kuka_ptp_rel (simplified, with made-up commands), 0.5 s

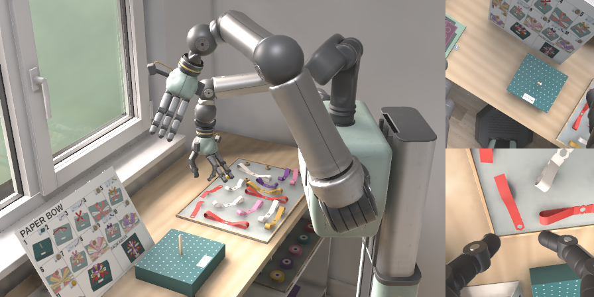R joints 73 87 -79 99 -79 7 -48, 416 -516 137, 5 17 -98, -86 50 4, 36, tips 0 -28 145, 23 103 129, 0 26 147, -23 103 129. L joints 155 -1 -107 88 -74 39 -91, 492 -70 551, 43 0 -90, 0 -100 0, 126, tips 0 76 145, 23 -74 147, 0 -74 147, -23 -74 147. Torso joints 732. Base. Camera 339 1317 1167, 0 -89 -45, -100 0 -1

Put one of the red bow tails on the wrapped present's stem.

R: PTP_REL {A1 25.28, A2 -5.25, A3 -27.39, A4 -2.27, A5 -0.53, A6 -3.40, A7 -6.85}
R: GRIP(35.8)
L: PTP_REL {A1 0.20, A2 -0.12, A3 0.01, A4 -0.38, A5 -0.23, A6 0.29, A7 -0.34}
SET_torso({t1 -2.3})
